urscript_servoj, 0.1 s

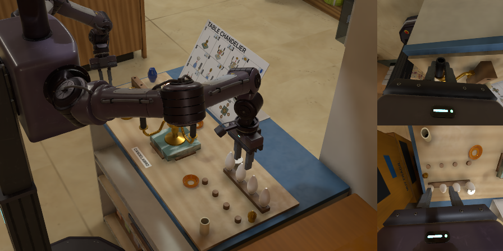R joints 121 54 -135 92 -70 17 -57, 506 -365 1009, 0 0 -100, -1 100 0, 43. L joints 77 64 -120 57 -62 51 -20, 394 454 837, -14 -57 -81, 97 -24 0, 21. Torso joints 791. Base. Camera -199 -1228 2022, 40 67 -62, 86 -50 1
servoj([2.1120, 0.9391, -2.3518, 1.6060, -1.2294, 0.2920, -0.9888]) # right
rq_move(154) # right
servoj([1.3356, 1.1101, -2.0882, 0.9937, -1.0846, 0.8859, -0.3452]) # left
rq_move(206) # left
set_torso([0.791])
set_base([0.000, 0.000, 0.0000])

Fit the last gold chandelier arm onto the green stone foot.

servoj([2.1118, 0.9398, -2.3522, 1.6055, -1.2289, 0.2919, -0.9898]) # right
servoj([1.4596, 1.1468, -2.0994, 1.0862, -1.1948, 0.8103, -0.3801]) # left
rq_move(255) # left
set_base([0.000, 0.000, 0.0002])
